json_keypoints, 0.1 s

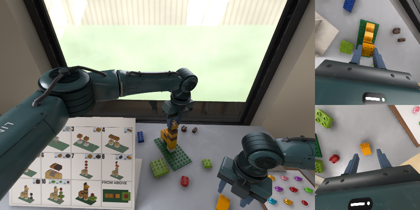R 323 -217 813, 1 0 -100, -57 -82 0, 52. L 541 -45 909, 18 10 -98, 50 -86 1, 30. Base. Camera 119 4 1254, 85 4 -52, 4 -100 0
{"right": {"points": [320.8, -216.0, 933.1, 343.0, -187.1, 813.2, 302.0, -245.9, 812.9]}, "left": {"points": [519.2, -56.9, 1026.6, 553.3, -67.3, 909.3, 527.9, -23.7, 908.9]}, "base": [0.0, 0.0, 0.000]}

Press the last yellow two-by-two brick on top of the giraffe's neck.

{"right": {"points": [320.7, -215.9, 933.1, 342.9, -187.0, 813.3, 302.0, -245.9, 812.9]}, "left": {"points": [519.1, -56.9, 1020.6, 545.8, -54.5, 903.2, 535.3, -36.5, 903.0]}, "base": [0.0, 0.1, 0.000]}
